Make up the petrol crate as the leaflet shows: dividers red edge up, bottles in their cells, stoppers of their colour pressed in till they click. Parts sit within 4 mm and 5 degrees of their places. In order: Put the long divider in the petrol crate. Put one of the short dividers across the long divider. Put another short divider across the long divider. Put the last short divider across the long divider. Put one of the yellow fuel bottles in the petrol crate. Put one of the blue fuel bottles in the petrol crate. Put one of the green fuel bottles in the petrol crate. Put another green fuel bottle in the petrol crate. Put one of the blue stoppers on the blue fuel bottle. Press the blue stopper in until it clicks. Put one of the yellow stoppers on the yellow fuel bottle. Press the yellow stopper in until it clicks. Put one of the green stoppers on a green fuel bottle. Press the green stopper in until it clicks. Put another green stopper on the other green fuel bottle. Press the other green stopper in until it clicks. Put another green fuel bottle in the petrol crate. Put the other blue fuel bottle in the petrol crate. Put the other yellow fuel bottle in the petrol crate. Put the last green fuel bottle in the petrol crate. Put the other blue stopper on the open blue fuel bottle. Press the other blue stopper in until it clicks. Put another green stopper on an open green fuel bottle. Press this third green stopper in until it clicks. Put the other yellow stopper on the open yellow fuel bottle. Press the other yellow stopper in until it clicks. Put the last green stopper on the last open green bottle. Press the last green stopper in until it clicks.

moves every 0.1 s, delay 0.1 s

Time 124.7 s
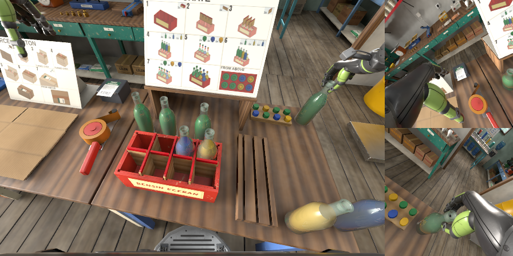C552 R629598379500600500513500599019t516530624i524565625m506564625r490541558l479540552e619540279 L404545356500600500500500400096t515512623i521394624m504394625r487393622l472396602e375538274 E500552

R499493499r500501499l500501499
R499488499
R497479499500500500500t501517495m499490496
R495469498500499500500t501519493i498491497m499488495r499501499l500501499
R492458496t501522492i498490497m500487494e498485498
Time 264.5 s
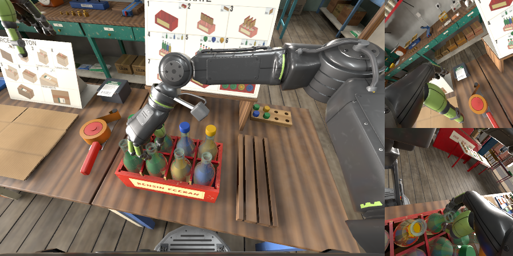C552 R472596306498600499420498440018t514530624i524563625m506563625r490543556l478542551e565541313 L404545356500600500500500400096t515512623i521394624m504394625r487393622l472396602e376538274 E500552

Rt500499500i500501500m500501500
Rt500497500i500503500m500503500
Rt500495500i500505500m500505500
Rt501491500i500511500m500510500r500499502l501498502
Rt501493500i500508500m500510500r500498506l500499503
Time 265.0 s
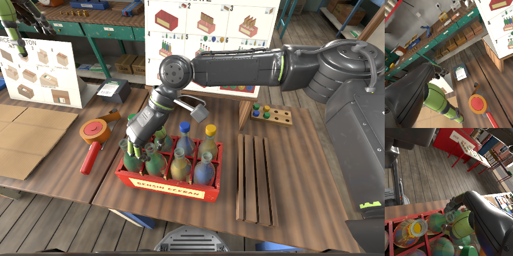C552 R472596306499600499420498440031t514524624i524569626m506570625r490543557l478541551e565541314 L404545356500600500500500400096t515512623i521394624m504394625r487393622l472396602e376538274 E500552

Rt501496500m500505500r500499504l501498506
Rm500499500l500499504
Rm500498500r500500502
Rt500501500l500500502
Rr500500502
Rr500500502
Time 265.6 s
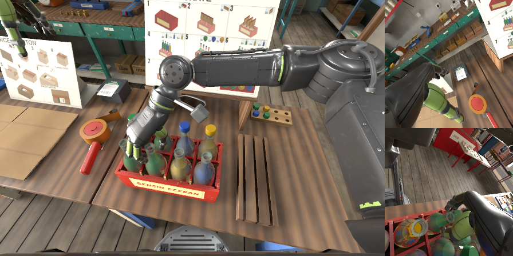C552 R472596306499600499420498440038t515520624i524574625m506574625r490541563l478539558e565541314 L404545356500600500500500400096t515512623i521394624m504394625r487393622l472396602e376538274 E500552

Rr500500502l501500501
Rr500500502
R501497499l500500501
R501491499r500499501
R501484499r500499501
R501478499
R501475499
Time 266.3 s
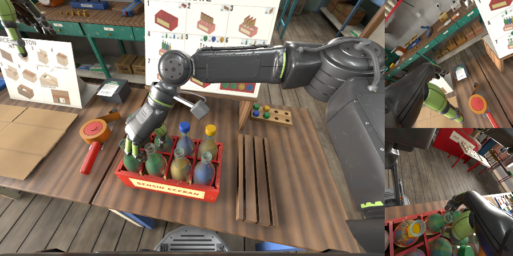C552 R472592306499600499420498440038t515520624i524574625m506574625r490540566l478539559e565539313 L404545356500600500500500400096t515512623i521394624m504394625r487393622l472396602e376538274 E500552

R501479499
R502485498
R502491498
R501496499e499494499
Re497498500
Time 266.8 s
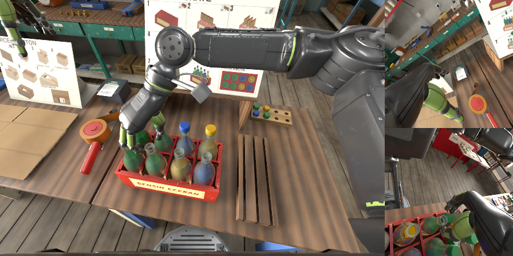C552 R472584306499600499420498440038t515520624i524574625m506574625r490540566l478539559e565535313 L404545356500600500500500400096t515512623i521394624m504394625r487393622l472396602e376538274 E500552

hold
hold
hold
Rt500496501i499504501m500496498
Rt500487502i497515502m499483487
Rt500476500i496524500m499471467
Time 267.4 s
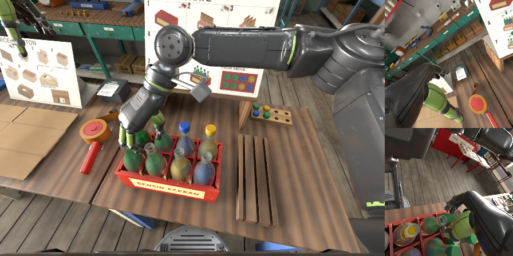C552 R472584306499600499420498440041t515518625i523576626m506571624r490540566l478539559e565535313 L404545356500600500500500400096t515512623i521394624m504394625r487393622l472396602e376538274 E500552

Rt500473498i495525497m500477459
Rt500480497i494517496m501489466
Rm501497485
Rm500499494
Rm500500497
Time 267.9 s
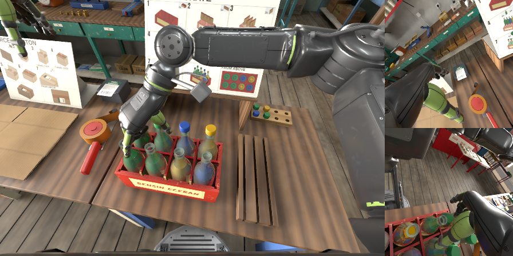C552 R472584306499600499420498440071t515488623i516605623m506543577r490540566l478539559e565535313 L404545356500600500500500400096t515512623i521394624m504394625r487393622l472396602e376538274 E500552

hold
hold
R501497499t500501500i500498501m500500499
R501486499500501500500t500511501i500481502
R501473499500502500500t500514501i500482502
R502460498500506500500t500515501i500487501e502477494
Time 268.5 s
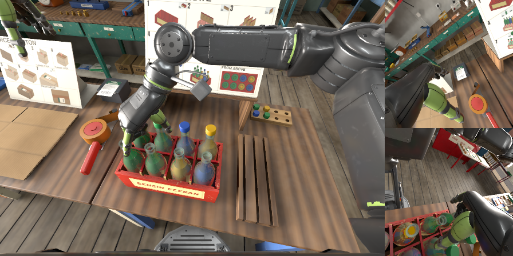C552 R472580306499600499420499440059t515494624i515594626m506543574r490540566l478539559e565533312 L404545356500600500500500400096t515512623i521394624m504394625r487393622l472396602e376538274 E500552

R502451498499509501500t500513500i500489500e504471491
R501447499498511501500t500513500i500489500e503471490
R502447499498512500500t500513500i500490499e501473490
R502446499498512500500t500505500i500498500e501473488
R504448500498512500500t501512499i501490499m500500498r500500498l501500499e501474487
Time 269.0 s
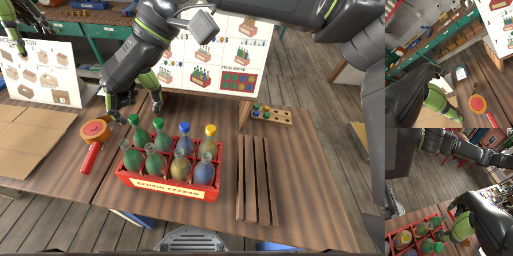C552 R472553306498600497410497456030t515515624i515577625m506543574r490540566l478539559e567517306 L404545356500600500500500400096t515512623i521394624m504394625r487393622l472396602e376538274 E500552

R511456501499510501500t500502500i500498500m501500500r500500501l501500500e507479488
R520466502499509501500i500497500m500500501r500500501e516486489
R533482504498510500500t500498500i499503500m500500501r500500501e528495490
R543497506498510500500e538503489
R548509508498511500500e545510488
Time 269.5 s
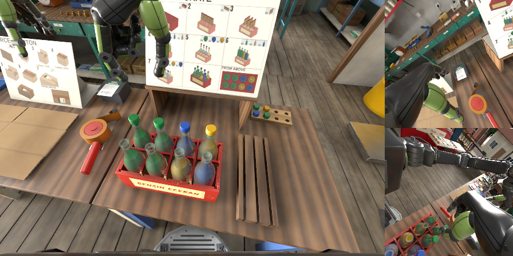C552 R483536308497600494403495475025t515519624i515574625m506543574r490540566l479539559e580511299 L404545356500600500500500400096t515512623i521394624m504394625r487393622l472396602e377538274 E500552

R549517507498511500500e545515486
R547522507499511500500e544518484
R546526507499512500500e542520482
R544527506498512500500e539520480
R544529506498511500500e536521478
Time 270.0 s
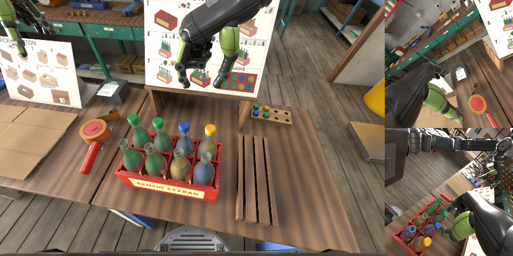C552 R508547312494600492400494497025t515519624i515575625m506543574r490540566l479539559e604521289 L404545356500600500500500400096t515512623i521394624m504394625r487393622l472396602e376538274 E500552

R544530507498511500500e534523476
R543530507498512500500e530523475
R543531508498512500500e528523473
R542531508499511500500e524521473
R541532509499511499500
